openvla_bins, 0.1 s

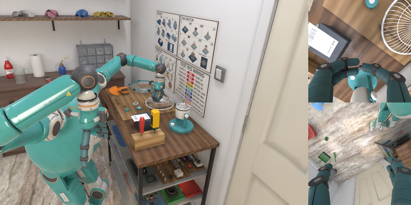R -191 144 690, -1 90 44, 15 -43 89, 126, tips 0 -75 146, 12 74 147, -12 74 147. L 28 -13 1526, -7 91 42, 57 -30 76, 3, tips 0 12 129, 12 -8 130, -12 -9 131. Base. Camera 821, 3 -90 -44

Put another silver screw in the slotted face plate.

128 128 128 128 128 128 255 128 128 128 128 128 128 128 128 128 142 130 116 128 122 125 5 128 128 128 128 128 128 128 128 128 128 128 128
